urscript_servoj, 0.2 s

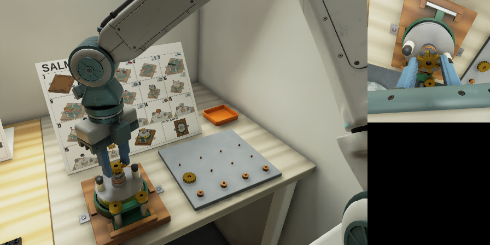R joints 22 43 61 113 -48 54 -140, 484 180 902, 0 0 -100, 39 -92 0, 37. Torso joints 497. Base. Camera 53 256 1268, 74 -41 -53, -49 -87 -1
servoj([0.3865, 0.7584, 1.0633, 1.9654, -0.8353, 0.9490, -2.4378])
rq_move(170)
set_torso([0.497])
set_base([0.000, 0.000, 0.0000])

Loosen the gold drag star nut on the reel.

servoj([0.3878, 0.7589, 1.0663, 1.9648, -0.8331, 0.9513, -2.4469])
rq_move(133)
